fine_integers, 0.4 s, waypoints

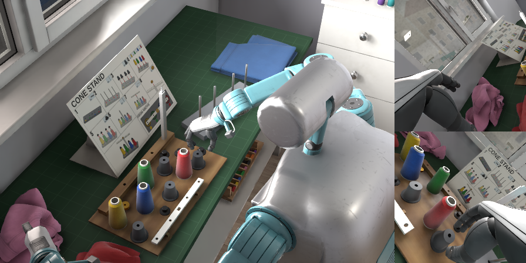R 526 -176 822, 0 0 -100, 94 34 0, 42, tips 15 18 124, 24 75 126, 6 75 126. L 515 459 996, 34 -14 -93, -88 31 -36, 96, tips 15 12 123, 21 -106 124, 4 -106 125. Base. Camera -173 812 2034, 43 -59 -69, -81 -59 0
52610,-17567,82245,-18079,-25673,-51,4190,1500,1829,12422,2384,7541,12571,643,7498,12551,51530,45929,99603,-16739,23790,-4662,9600,1515,1199,12309,2121,-10568,12424,412,-10621,12529,0,0,0

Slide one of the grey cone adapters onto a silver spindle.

53386,-16891,82232,-18088,-25690,-73,4227,1522,1877,12415,2382,7515,12534,640,7505,12547,51524,45926,99609,-16736,23790,-4667,9600,1514,1199,12309,2122,-10568,12424,412,-10621,12529,-1,0,0
